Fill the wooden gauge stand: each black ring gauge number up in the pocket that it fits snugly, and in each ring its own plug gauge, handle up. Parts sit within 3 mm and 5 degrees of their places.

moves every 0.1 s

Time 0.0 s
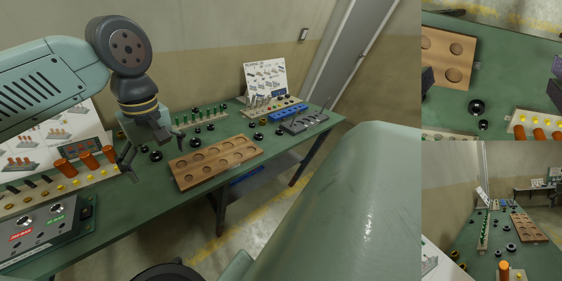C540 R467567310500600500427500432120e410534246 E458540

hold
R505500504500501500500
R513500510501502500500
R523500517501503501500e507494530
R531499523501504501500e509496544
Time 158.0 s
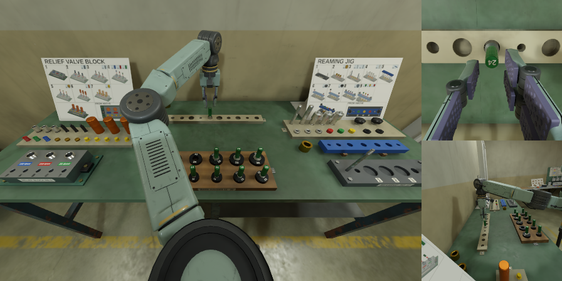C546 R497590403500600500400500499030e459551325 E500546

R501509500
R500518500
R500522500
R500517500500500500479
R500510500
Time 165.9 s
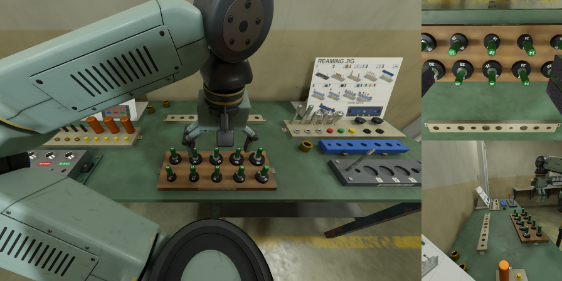C546 R505564307500600508400500500120e425533271 E500546

done
